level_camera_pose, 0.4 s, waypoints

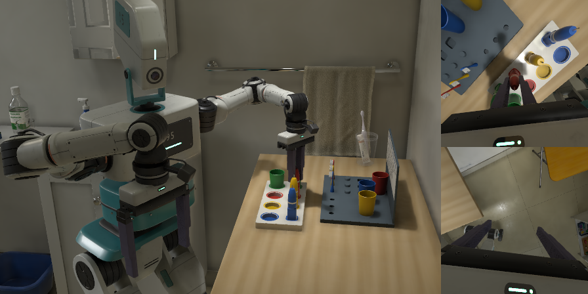R -143 566 915, 0 100 0, -67 0 -74, 128. L 226 724 1624, 0 100 0, -77 0 -64, 26. Base. Camera 816, -1 35 94, 100 4 0
R464641479500600500433500426128 L556681656500600500423500436026 B500500500

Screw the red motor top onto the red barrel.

L556681656500600500421500438036
